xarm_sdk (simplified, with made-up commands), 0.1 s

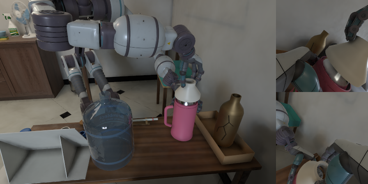R 752 231 342, -1 0 -100, 3 100 0, 54, tips 21 19 153, 30 94 154, 6 94 154. L 745 246 185, 55 -77 -33, -81 -58 0, 118, tips 22 14 152, 30 -126 154, 6 -123 154. Camera 1177 -389 696, -70 51 -50, 60 80 -2
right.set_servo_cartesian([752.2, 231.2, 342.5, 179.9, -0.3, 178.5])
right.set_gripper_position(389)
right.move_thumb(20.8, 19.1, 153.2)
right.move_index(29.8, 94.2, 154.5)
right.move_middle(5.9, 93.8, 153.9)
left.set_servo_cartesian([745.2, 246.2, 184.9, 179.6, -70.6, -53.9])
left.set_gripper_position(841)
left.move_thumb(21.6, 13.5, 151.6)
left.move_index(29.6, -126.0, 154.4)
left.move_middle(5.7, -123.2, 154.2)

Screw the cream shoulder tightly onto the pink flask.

right.set_servo_cartesian([752.2, 231.4, 338.1, 179.9, -0.3, 178.5])
right.set_gripper_position(286)
right.move_thumb(23.6, 56.7, 144.1)
right.move_index(28.9, 70.3, 148.7)
right.move_middle(6.8, 81.7, 150.3)
left.set_servo_cartesian([744.9, 245.9, 185.1, 179.6, -70.6, -53.8])
left.set_gripper_position(694)
left.move_thumb(22.2, -19.8, 157.3)
left.move_index(29.6, -103.3, 158.5)
left.move_middle(5.7, -112.0, 155.2)
